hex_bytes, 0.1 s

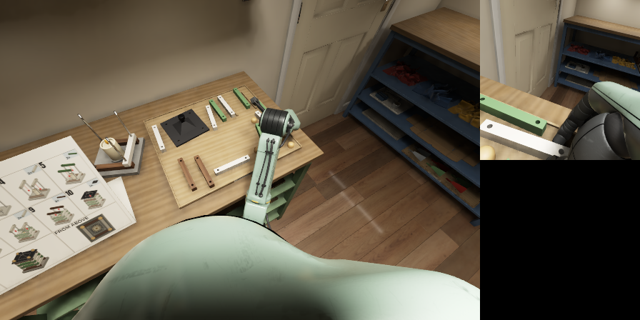R 138 598 549, -22 91 36, 85 0 53, 4, tips 20 38 149, 22 71 150, 8 52 89, -14 48 79. Base. Camera 628, 0 83 55, 100 0 0

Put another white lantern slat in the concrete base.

800800800800800800FFF80181E7FA8047EB806800800800800800800800800800
